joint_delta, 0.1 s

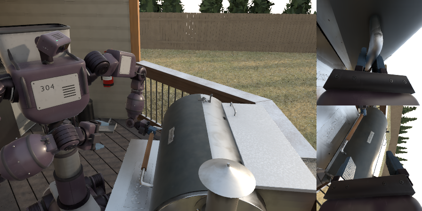R joints 51 36 -48 114 -73 58 -133, 426 58 1235, -33 84 -44, -16 41 90, 80. L joints 150 146 120 92 102 82 -105, 125 565 901, 87 45 -20, 15 15 98, 18. Torso joints 390. Camera 1159 -253 1728, -70 57 -43, 63 77 1

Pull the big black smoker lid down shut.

R497503502502502501496500 L501499506506511505485482
